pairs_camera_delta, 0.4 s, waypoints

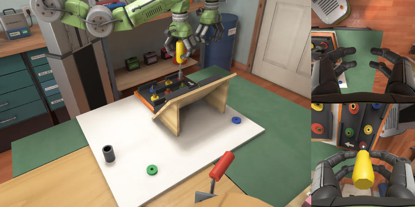R 106 -202 915, 7 81 59, -76 -33 56, 26, tips 19 -21 130, 18 21 131, -18 21 131, -18 -21 131. L 248 -282 994, 7 81 58, 86 -35 38, 30, tips 18 23 131, 18 -23 131, -18 -22 130, -18 23 131. Base. Camera 529, -7 -81 -59

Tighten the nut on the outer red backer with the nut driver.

R: position x=+0 y=-1 z=+0 rotation rx=-4.0 ry=-42.6 rz=-31.0 grip=+1 thumb thumb_x=+0 thumb_y=-1 thumb_z=+0 index index_x=+0 index_y=+1 index_z=+0 middle middle_x=+0 middle_y=+1 middle_z=+0 ring ring_x=+0 ring_y=+0 ring_z=+0 | L: position x=+0 y=+0 z=+0 grip=+1 thumb thumb_x=+0 thumb_y=+0 thumb_z=+0 index index_x=+0 index_y=+0 index_z=+1 middle middle_x=+0 middle_y=-1 middle_z=+1 ring ring_x=+0 ring_y=+0 ring_z=+1 | base forward=+0 left=+0 turn_left=+0.0
